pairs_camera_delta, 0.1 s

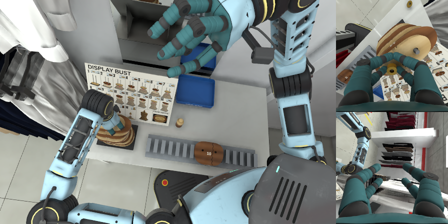R -1 -91 288, -88 48 1, -14 -23 -96, 44, tips 19 -30 131, 19 30 131, -19 30 131, -19 -30 131. L -220 49 744, -10 34 94, -66 -72 19, 0, tips 19 8 127, 19 -4 125, -19 -17 130, -19 17 130. Base. Camera 1006, 9 -33 -94

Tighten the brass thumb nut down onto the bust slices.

R: position x=+1 y=+0 z=+0 grip=+1 index index_x=+0 index_y=+0 index_z=+0 middle middle_x=+0 middle_y=+1 middle_z=+0 ring ring_x=+0 ring_y=-1 ring_z=+0 | L: position x=+1 y=+0 z=+0 rotation rx=-0.3 ry=+0.4 rz=+1.7 thumb thumb_x=+0 thumb_y=-5 thumb_z=-2 index index_x=+0 index_y=+7 index_z=-4 middle middle_x=+0 middle_y=+23 middle_z=-11 ring ring_x=+0 ring_y=-22 ring_z=-10 | base forward=+0 left=+0 turn_left=+0.0
